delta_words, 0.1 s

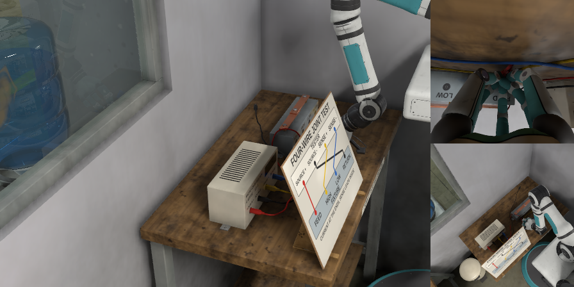R 268 1044 1695, -63 72 29, -77 -53 -37, 0, tips 0 -11 146, 16 3 144, 3 -1 139, -4 8 144, -8 -3 144. Base. Camera 1069, -2 51 86, 100 5 0

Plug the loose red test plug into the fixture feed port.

R left 4 up 12 tipaway 0 open 7t500518488i477500486m490491491r513481483l521508484 B500500500
